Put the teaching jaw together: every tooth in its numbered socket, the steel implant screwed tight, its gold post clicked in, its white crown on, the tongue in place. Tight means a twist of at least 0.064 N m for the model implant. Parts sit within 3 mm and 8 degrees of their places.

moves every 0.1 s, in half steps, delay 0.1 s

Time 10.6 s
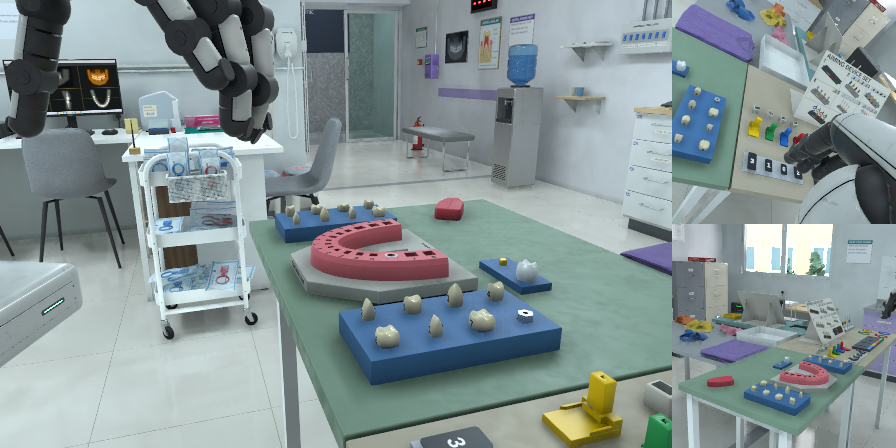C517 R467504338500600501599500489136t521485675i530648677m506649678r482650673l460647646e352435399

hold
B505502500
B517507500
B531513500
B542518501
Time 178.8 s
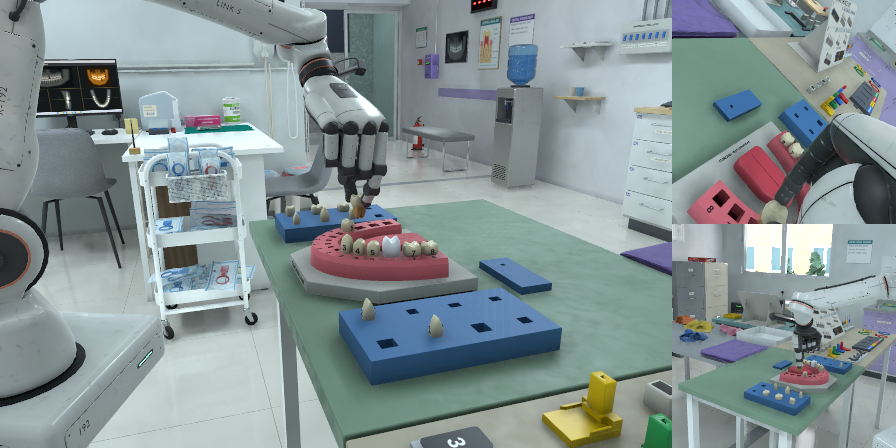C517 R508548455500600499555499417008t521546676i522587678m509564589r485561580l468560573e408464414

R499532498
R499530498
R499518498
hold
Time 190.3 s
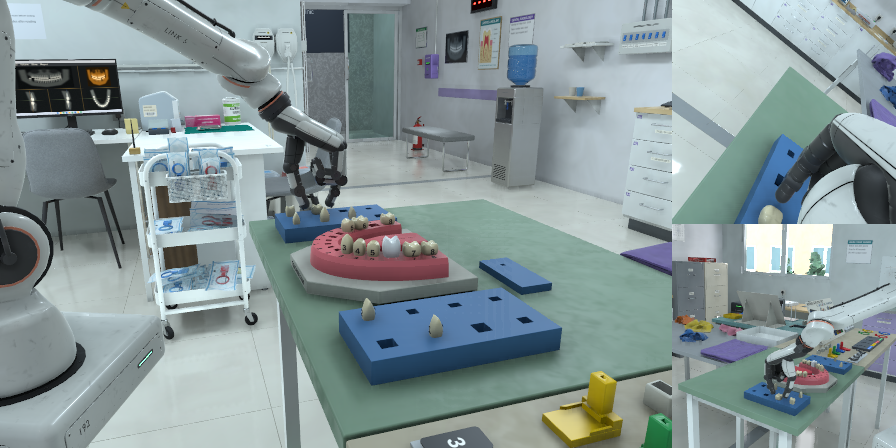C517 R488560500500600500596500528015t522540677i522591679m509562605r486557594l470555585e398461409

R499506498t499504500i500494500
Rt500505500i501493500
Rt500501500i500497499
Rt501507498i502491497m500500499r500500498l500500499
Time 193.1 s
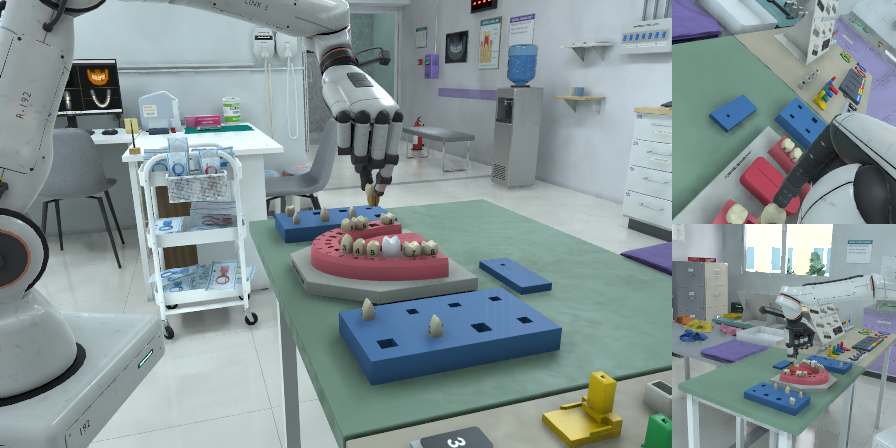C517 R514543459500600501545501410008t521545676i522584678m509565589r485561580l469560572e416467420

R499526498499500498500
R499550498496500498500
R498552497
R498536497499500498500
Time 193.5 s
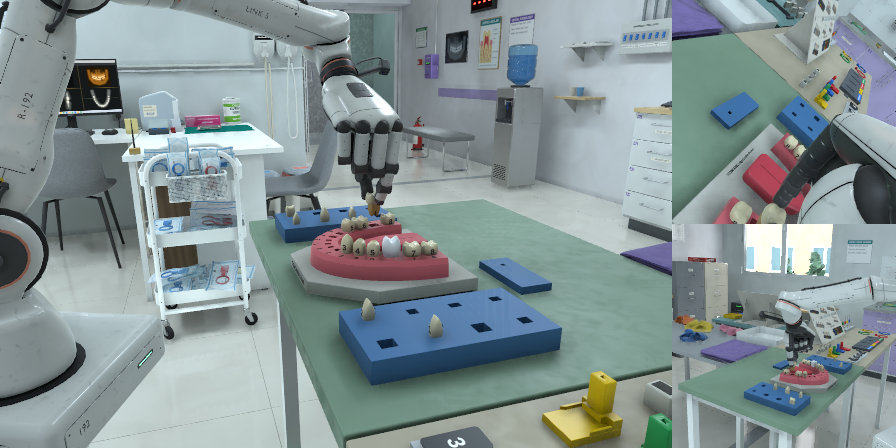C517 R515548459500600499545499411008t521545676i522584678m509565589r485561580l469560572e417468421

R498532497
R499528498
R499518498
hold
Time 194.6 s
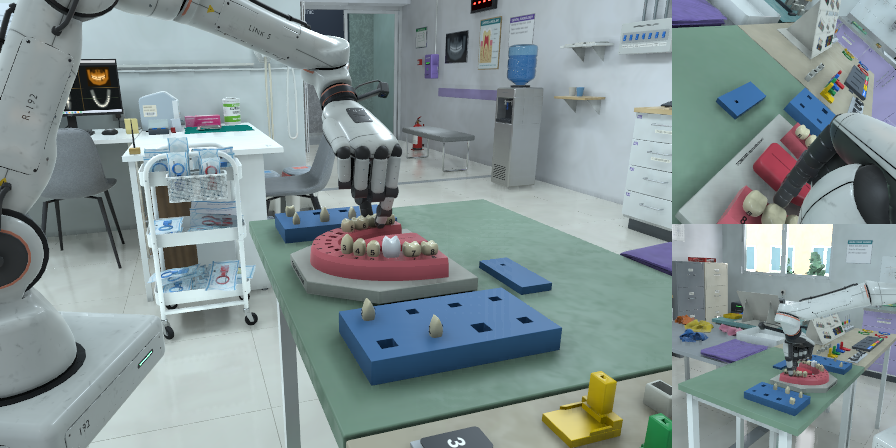C517 R515557459501600498545498410011t521542677i522586679m509564589r485561580l469560572e418468422

Rt500492500i499511499m500498506r500499502l501498504
Rt500489499i499511499m500500506r500497509l500498504
Rt501491500m500499506l501497508
Rt501499500m500496507r500499504l500499505
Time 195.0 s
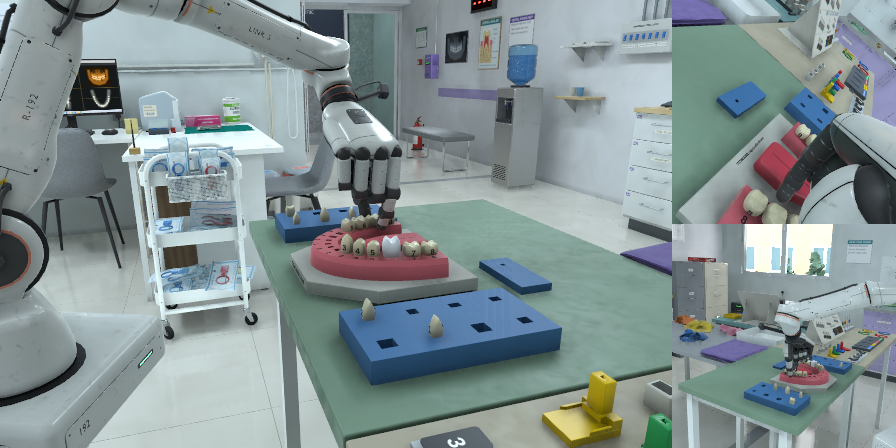C517 R515557459501600498545498411023t521535677i521595678m510563594r486559583l469558575e418468422

R499482498t500504500m499497507r500500503l501500504
R499454498t500504500m499499505r500499504l501500502
R487442510500482500500i500499500m500500503l501500502
R472454529501452502500m500501503r500500503l500500502
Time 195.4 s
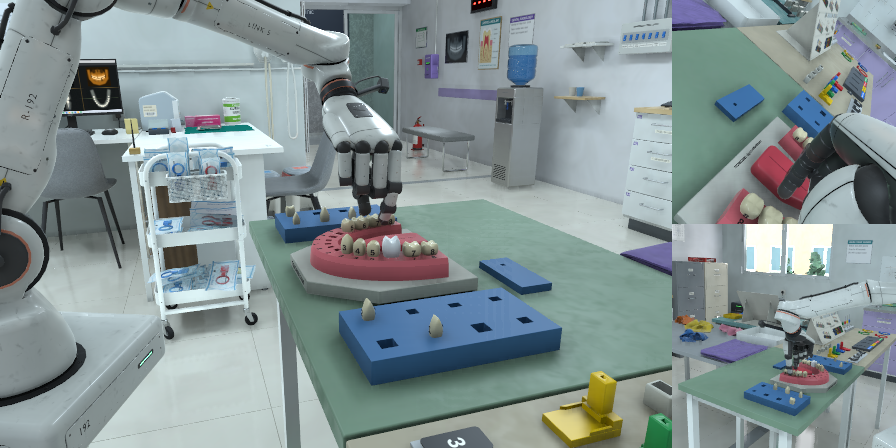C517 R515553459501600498545498411023t521535676i521598678m509560601r486557590l469556581e417468421

R457472546501428502500l500500502
R451490554501416502500m500501502
R450500557501412502500m500501502r500500501l501499501
R452504555503414500500l501499501
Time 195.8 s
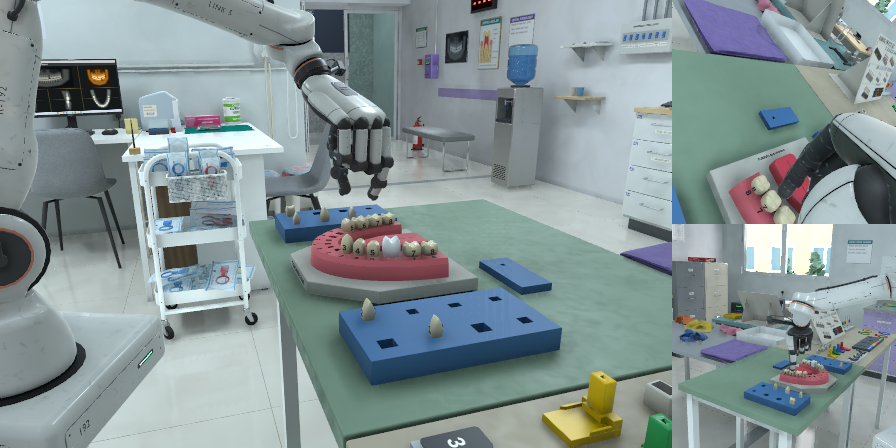C517 R507546468500600498581499442023t521535677i521598678m509561604r486557593l469556584e404463412

R450504557504412499500
R450508557506412501500
R458520548504426502500
R472540532506450501500
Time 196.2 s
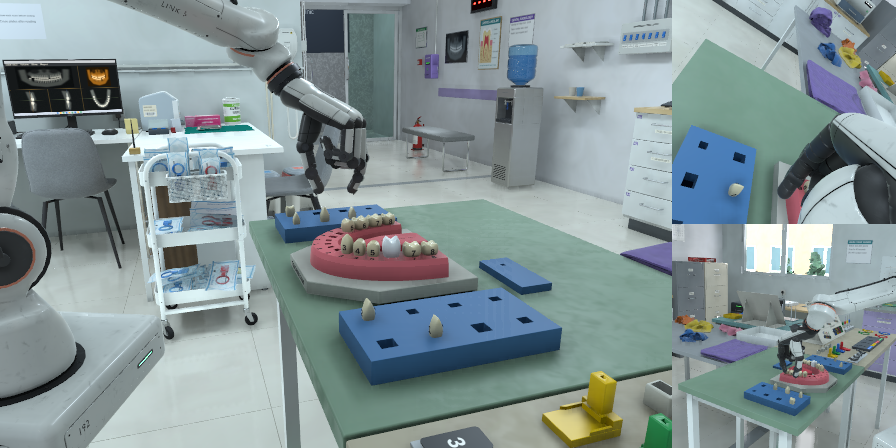C517 R497548480500600498600500504023t521535677i521598678m509561605r486557594l470555584e394460402

R485542517506472501500
R492522503
hold
hold
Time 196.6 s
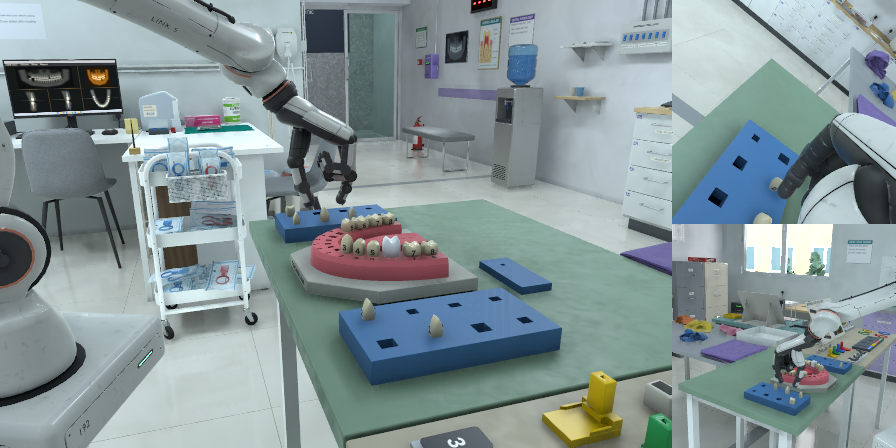C517 R493555485500600499596500529023t521535677i521598678m509561605r486557594l470555584e392460401

hold
hold
hold
R500502500
hold
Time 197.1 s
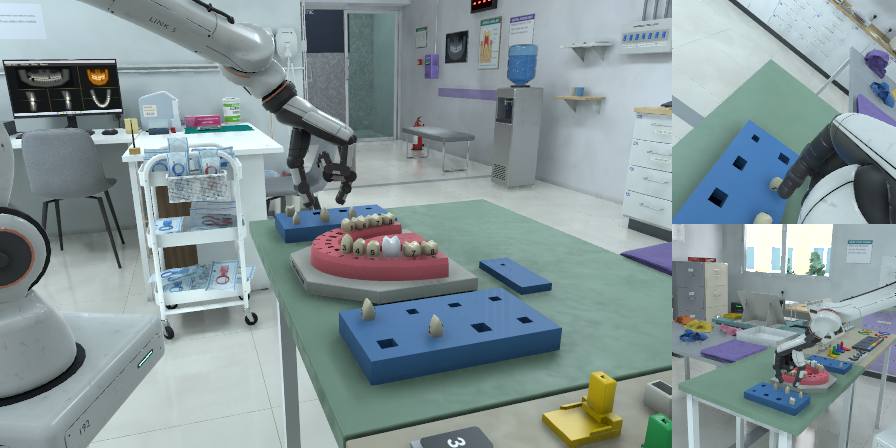C517 R493555485500600500596500528023t521535677i521598678m509561605r486557594l470555584e392460401

hold
hold
R499506498t500502500i500497500
R499516498t500505500i500495500
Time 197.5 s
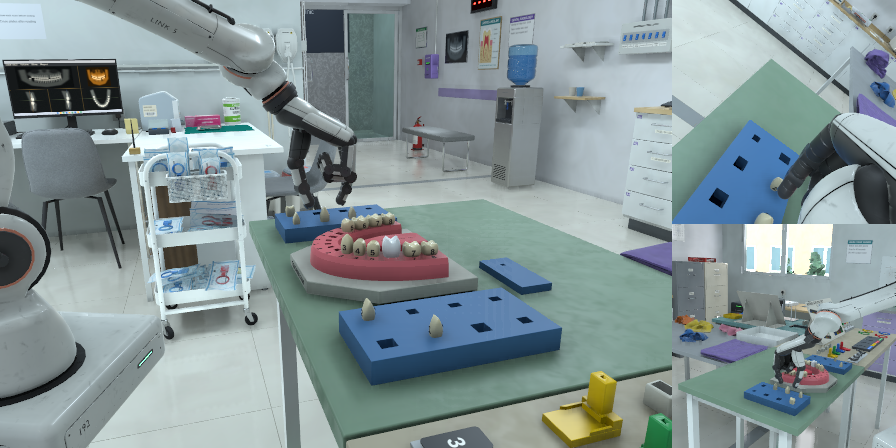C517 R493555485500600500596500528023t521535677i521598678m509561605r486557594l470555584e392460401

R499522498i500495500
R500522497t500504500i500495500
R499520496t500504500i500495500
R500518497i500495500
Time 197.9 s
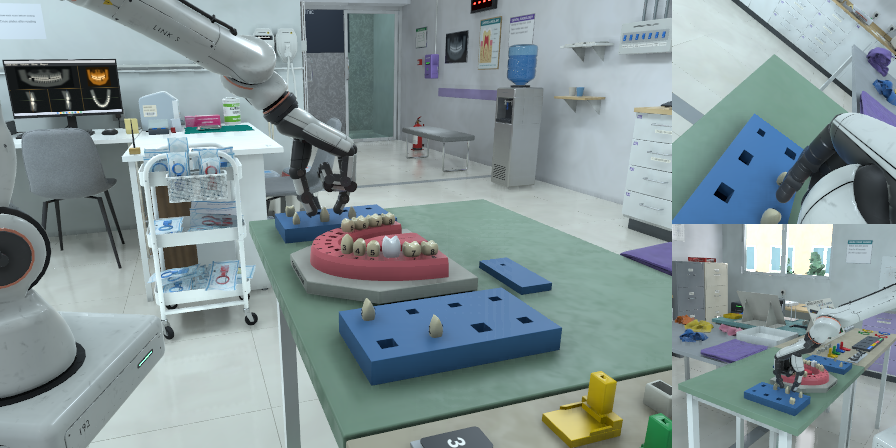C517 R493560485500600500596500528014t522541677i522592678m509561605r486557594l470555584e394460402

R499512498t499504500i500494500
Rt500504500i501494500
Rt500504500i501494500
Rt500504500i501494500
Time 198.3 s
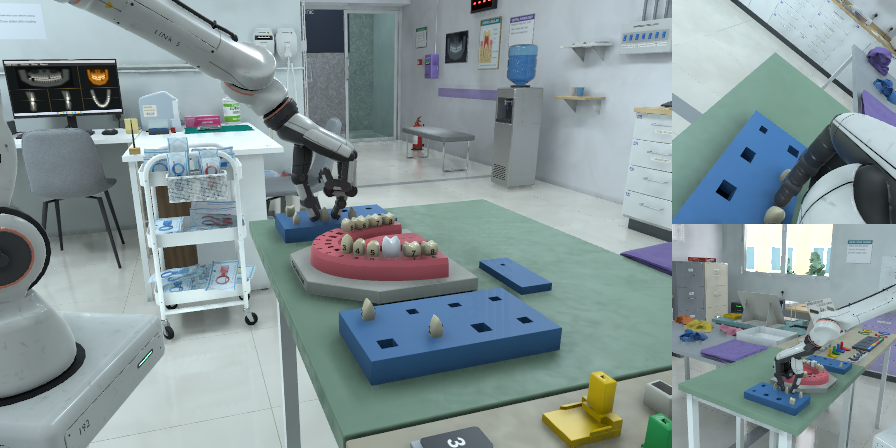C517 R493562485500600500596500528006t521546677i522585679m509562605r486557594l470555584e394460402

Rt500504500i501494500
Rt500501500i500497499
Rt500506498i501492497m500500499r500500498l500500499
Rt501513496i502486495m500500495r500500496l501500496
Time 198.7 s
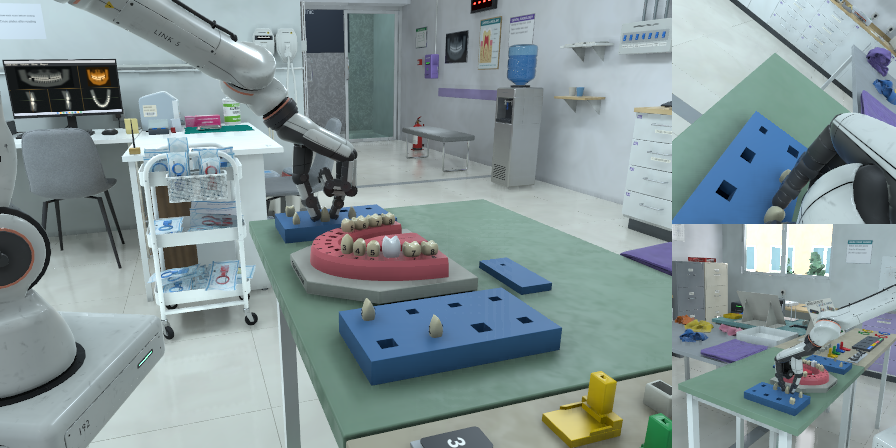C517 R493562485500600500596500528004t521547677i522582679m509562605r486557594l470555584e394460402

Rt502519494i503482494r500500496l501501496
R499500498m500500495r500500496l501501496
R499488498m500500495r500500496l501501496
R498470497r500501496
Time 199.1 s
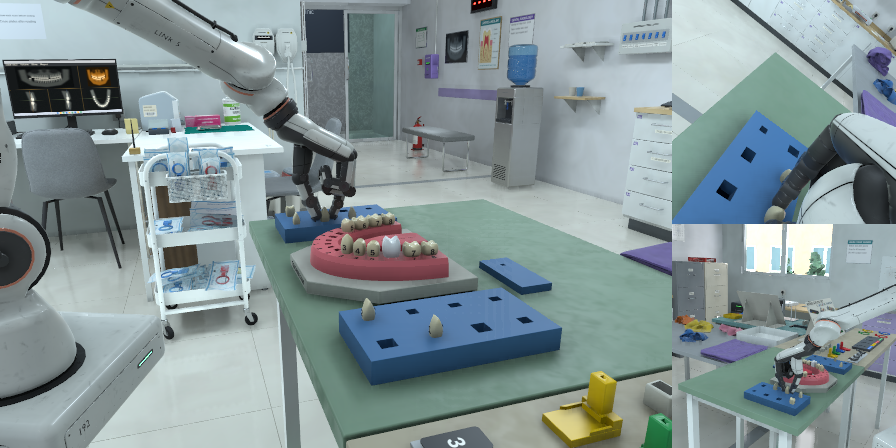C517 R493562485500600500596500528002t521548676i523581678m509562599r486557589l470556579e394461402

R499442498m500500496r500501496l500501497
R501422492500502500500m500500496r500501496l500501497
R503416465500516500500
R506426429500536500500m500500496r500501496l500501497
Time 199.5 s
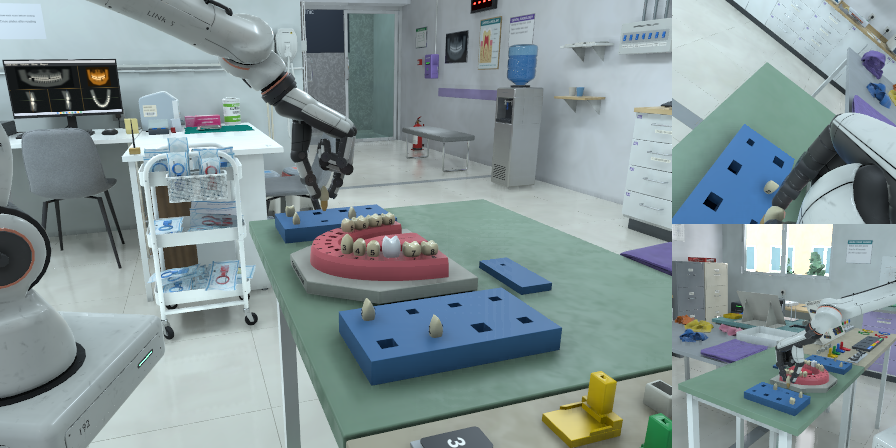C517 R493549484500600500596500526002t521548676i523581678m509562594r486558583l470558575e391460400

R510458396500552500500
R513488376498562501500m500501497r499502498l500501498
R514504372498566501500
R514504378496564501500
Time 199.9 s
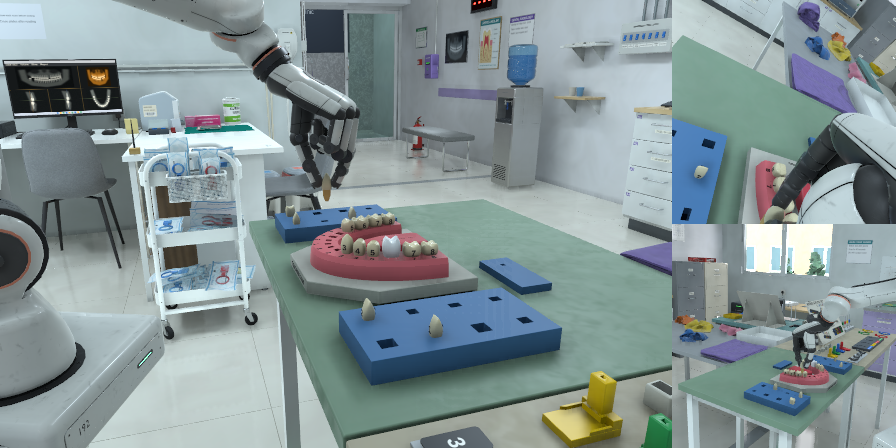C517 R495542461500600502599500486002t521548676i523581678m509563590r486559580l469559572e384461394

R510504406496548501500m500501499r500502499
R506504437496532501500
R503502468496518501500
R500500487
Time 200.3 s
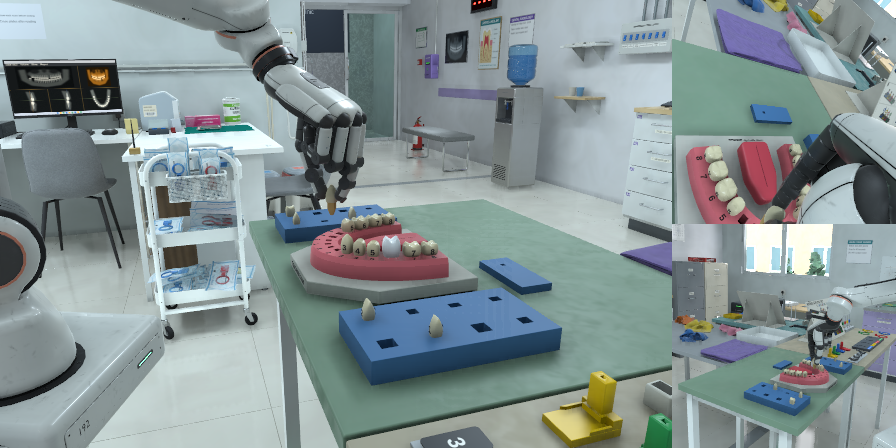C517 R497542444500600502590501456003t521548676i523581678m510564589r486561580l469559572e382461393

R500500497
hold
R499504498
R502526496501500502500
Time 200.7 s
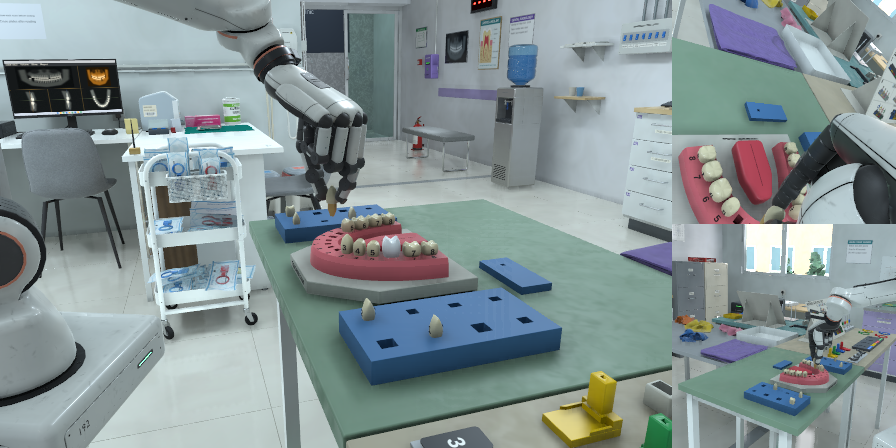C517 R498542443500600501589500455003t521548676i523581678m510564589r486561580l469559572e383461393

R502550493505502504500
R501552494
R500536497
R499530498502500499500
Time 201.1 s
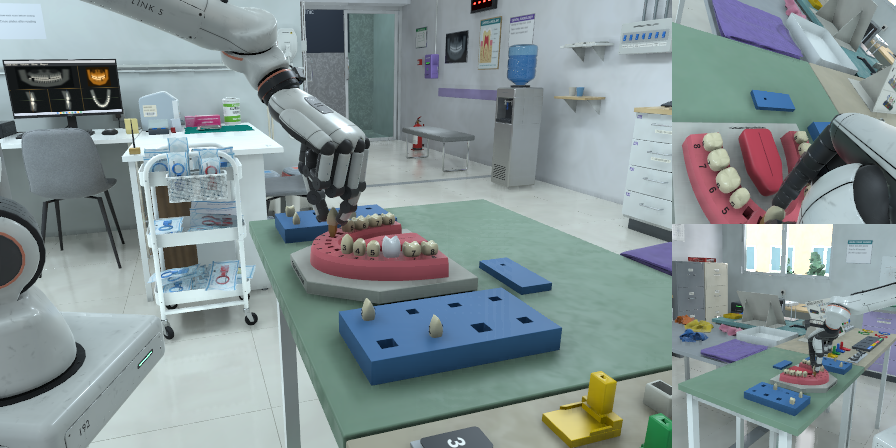C517 R498552443498600503589503454003t521548676i523581678m510564589r486561580l469559572e385461395

R499530498
R500518497
hold
hold
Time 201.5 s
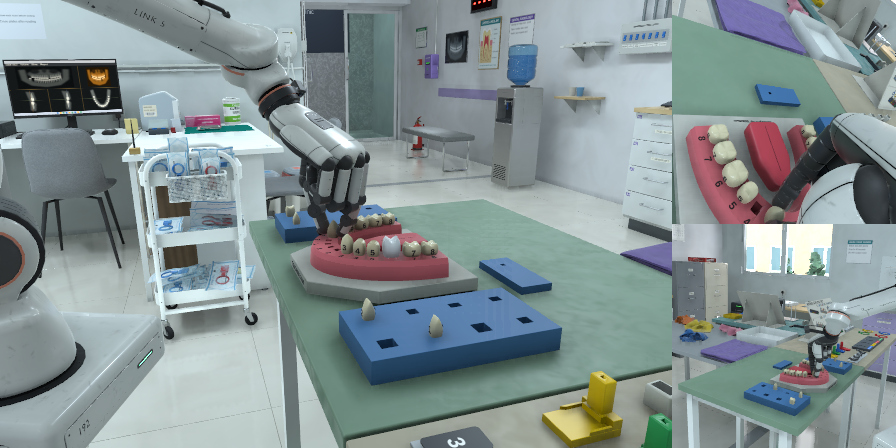C517 R498556443498600503589503454003t521548676i523580678m510564589r486561580l469559572e386460396

hold
Rt501509497i501492497
Rt500501500i500499500
Rt500499500i500501500
Rt500499500i500502500
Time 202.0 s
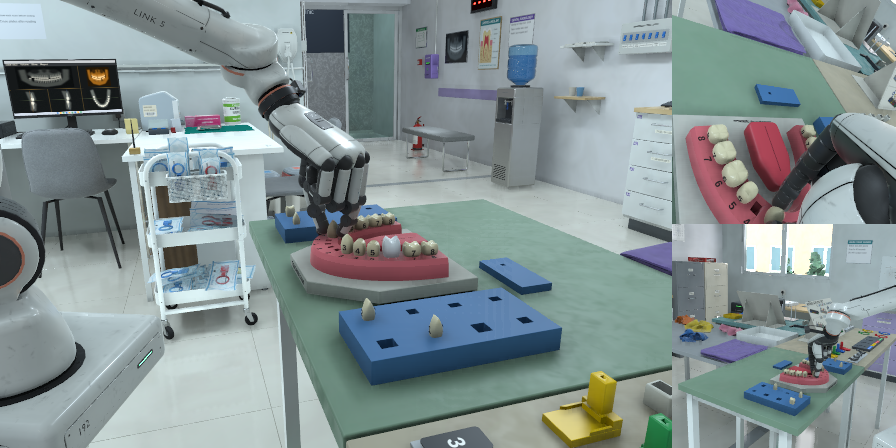C517 R498557443498600503589503454005t521546677i523581678m510564589r486561580l469559572e386460395

Rt500499500i500503500
R499500498t500498500i499503500
Rt500492500i499510500m500497504r500497504l501498504
Rt500486500i499514500m500499505r500495505l500498505
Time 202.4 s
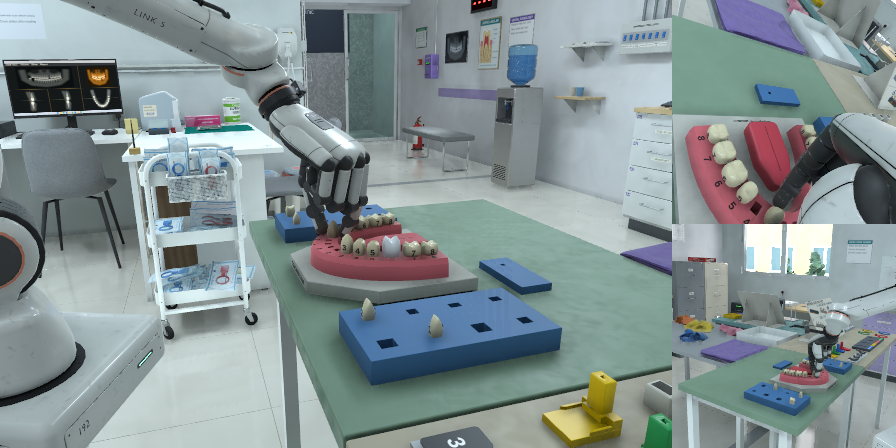C517 R498557443498600503589503454008t521545677i523583678m510564589r486561580l469559572e386460395

Rt500491500m499499510r500498508l501498508
Rt500498500r500499505l501499506
Rt500502500m500500504r500500504l500500504
Rt500502500m500500503r500500503l500500502
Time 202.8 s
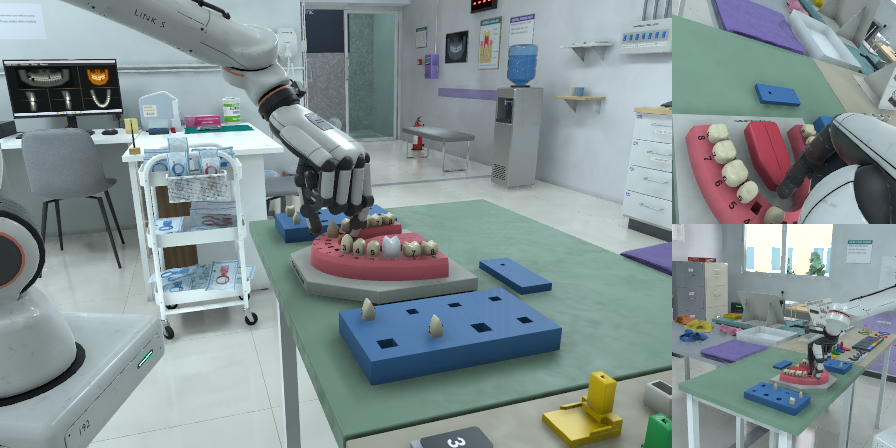C517 R498557443498600503589503454025t521533677i522598678m509562599r486557588l470556580e386460395

R499482498m500500503r500500503l500500503
R499454498m500500503r500500503
R489442521502490499500m500500503r500500503
R474454561499474498500m500500503l501499501
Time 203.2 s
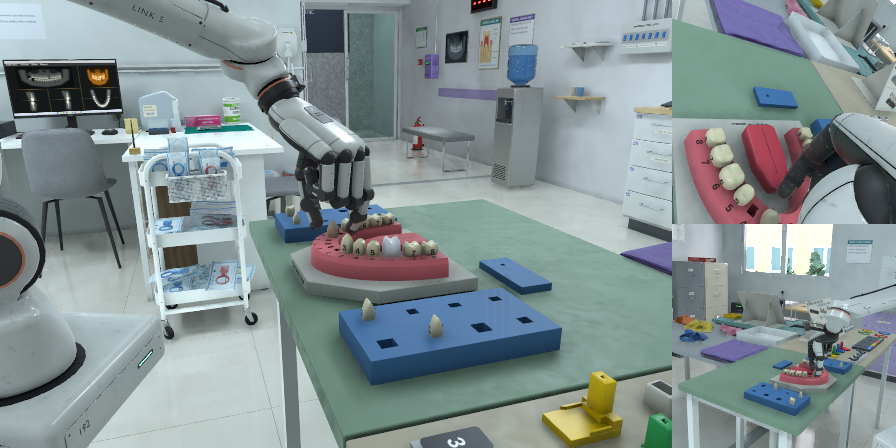C517 R498553443498600503589503454023t521535677i522598678m509562602r486557592l469556584e384461395

R460476595499460498500
R452492614499452498500
R448502619499450498500
R447506620500448500500
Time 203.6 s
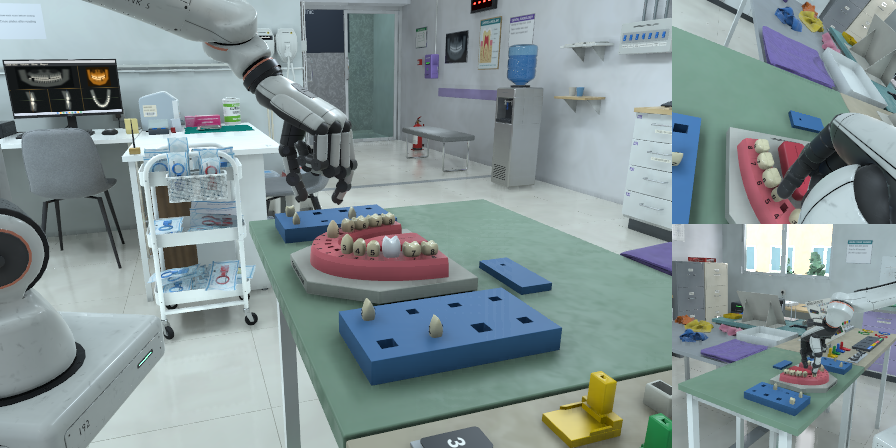C517 R490546461500600501598501479023t521535677i522598678m509562605r486557594l470555585e383461392

R447508620501448502500
R448508619501450502500
R458520596503460500500
R473542559503474500500
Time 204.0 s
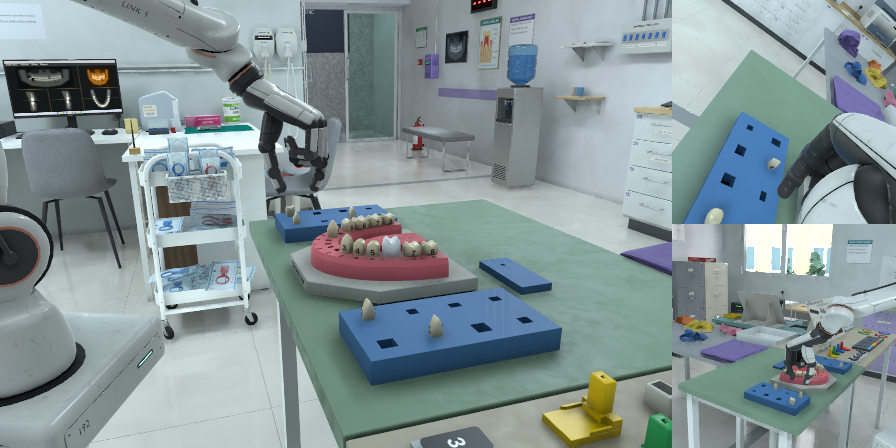C517 R479548487500600498599500516023t521535677i522598678m509562605r486557594l470555585e388460395

R487544525504488502500
hold
R500504500
R500498497503498500500
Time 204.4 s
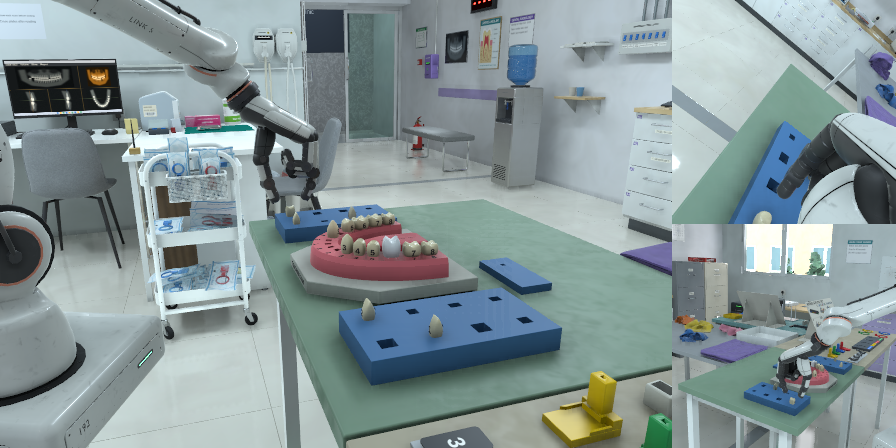C517 R475555495500600499596501528023t521535677i522598678m509562605r486557594l470555585e390460399

R500500497
hold
R499506498t500506500i500494500
R499514498
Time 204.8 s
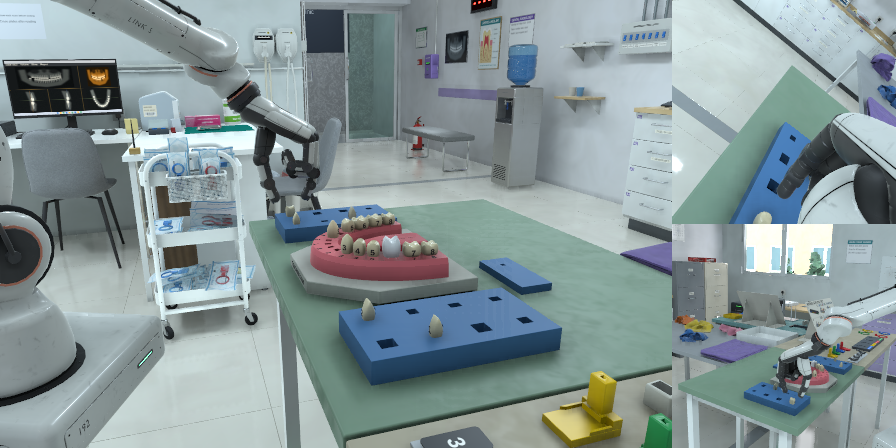C517 R475555495500600500596500529023t521535677i522598678m509562605r486557594l470555585e390460399

R499520498t500505500i500494500
R500520497t500505500i500494500
R500520497t500504500i500493500
R500522497502500499500t500505500i500493500
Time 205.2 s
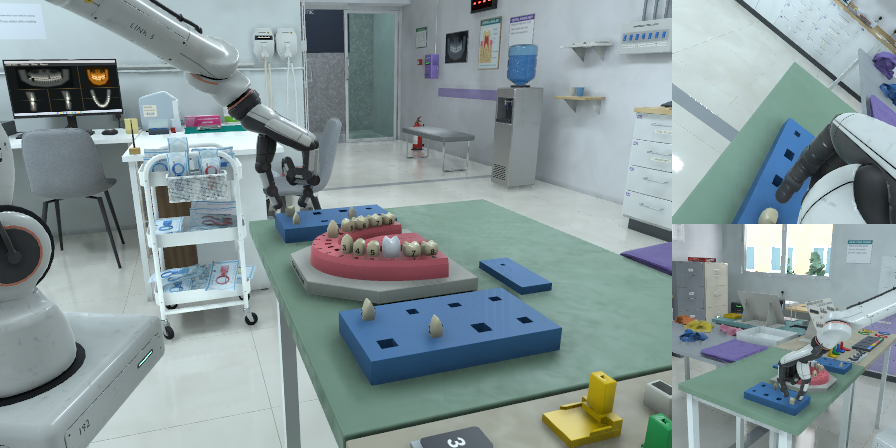C517 R475559495500600499596501529013t522542677i522591679m509562605r486557594l470555585e391460400

R499516498t500505500i501493500
R499508498t500505500i501493500
Rt500503499i501496499
Rt501509497i502490496m500500497r500501497l500501497
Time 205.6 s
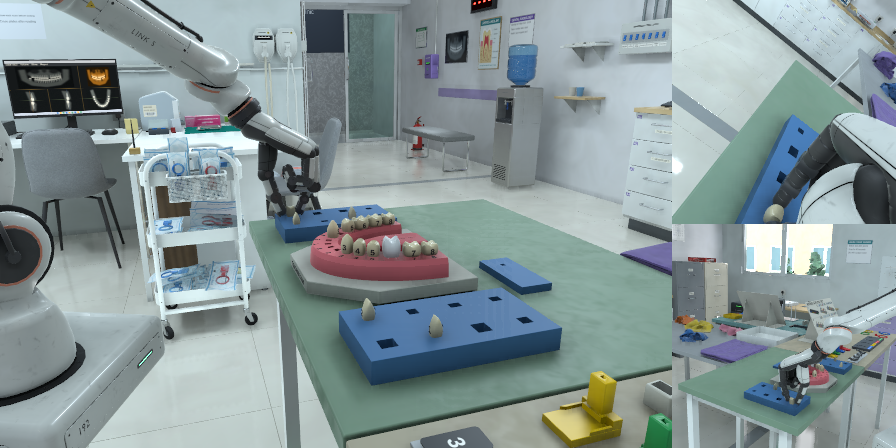C517 R475562495500600500596500529005t522546677i522583679m509562605r486557594l470555585e391460400

Rt501516495i502484494m500499495r500500496l501500496
Rt502518494i503483493r500500496l501501496
Rt502518494i503483494m500500495r500500496l501501496
Rm500500495r500500496l501501496
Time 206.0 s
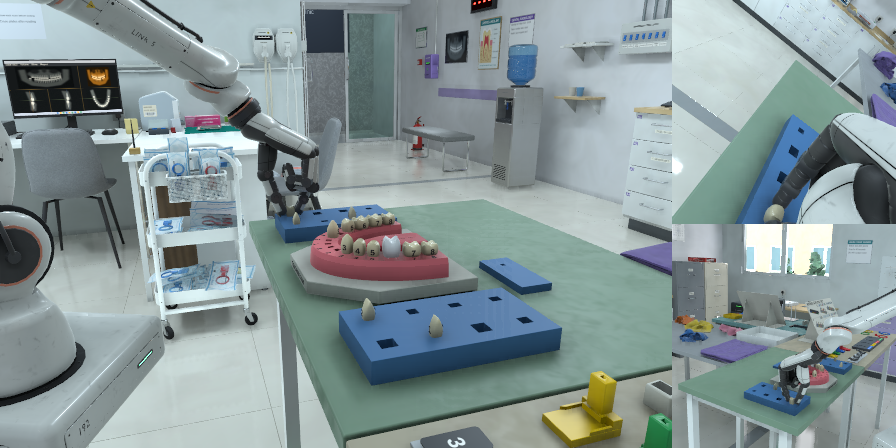C517 R475562495500600500596500529003t521548676i523582678m509561601r486557590l470556581e391460400

Rm500500496r500501496
Rm500500496r500501496l500501497
R499494498m500500496r499501496l500501497
R499482498m500500496r499501496l500501497
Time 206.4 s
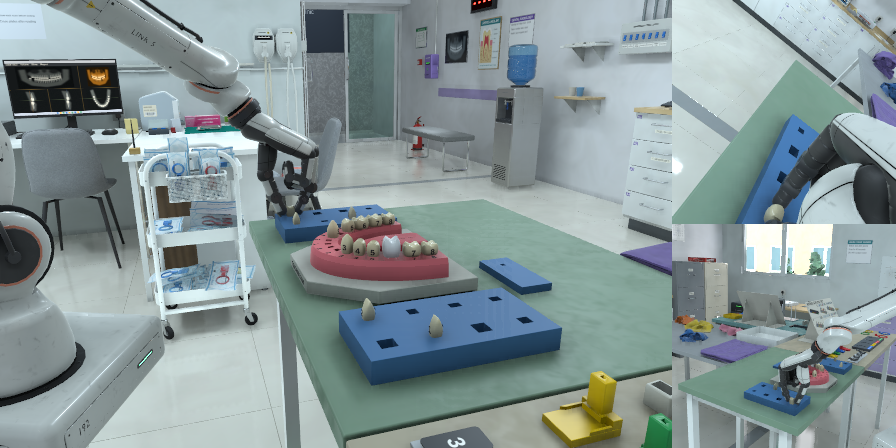C517 R475562495500600500596500529003t522548676i523582678m509562596r487558585l470557577e391460400

R500458497m500501496l500501497
R500432497
R508418484500510500500m500502498r500502498l500501499
R521420456498524501500
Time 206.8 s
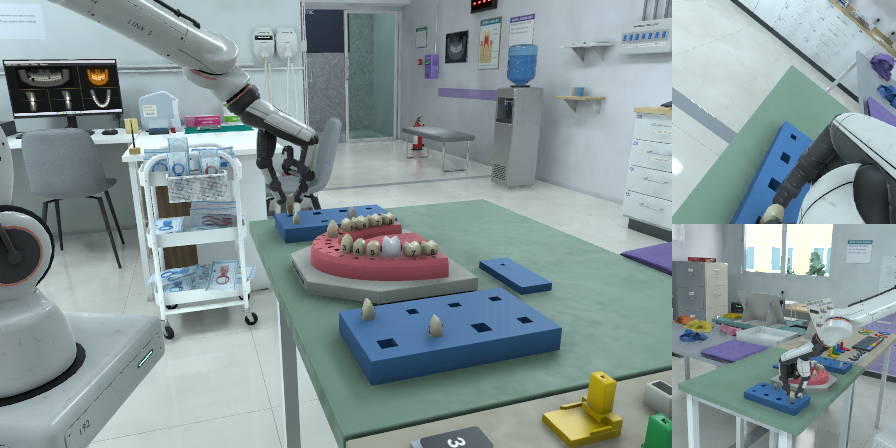C517 R475554495500600500596500529003t522548676i523582678m509563591r486558581l469559573e389460398

R538438425498542501500
R551472399500556500500
R559496383500566500500
R561504379497568500500
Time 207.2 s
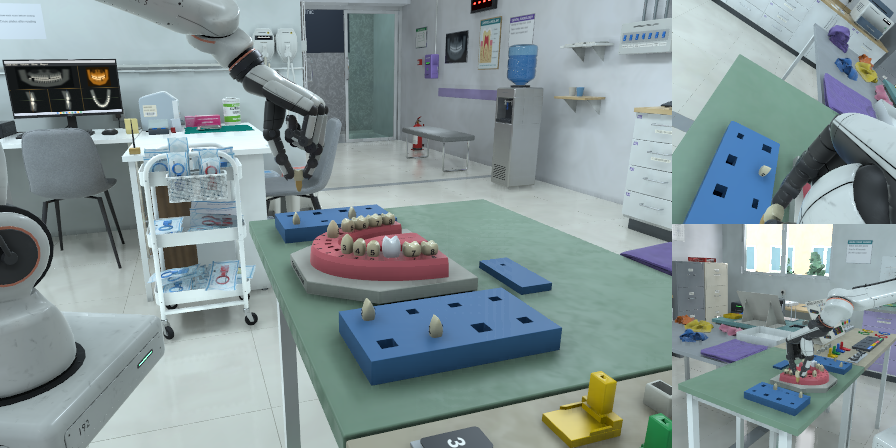C517 R482541481500600501600500501004t522548676i523582678m510564590r486560580l469559572e387460394

R559504383496566501500
R556504390496562501500
R546502409494552499500
R532502434494538499500
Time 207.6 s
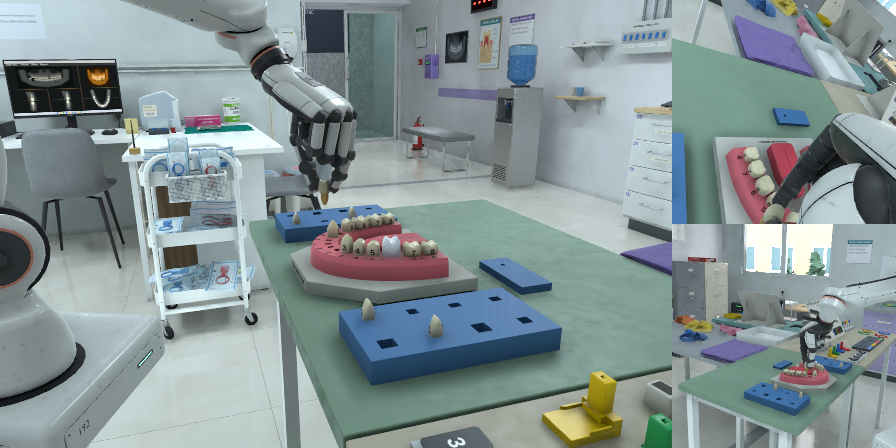C517 R495542456499600502589502454004t522548676i523582678m510564590r486560580l469559572e388460397

R518502461496522498500
R508502484496510498500
hold
hold
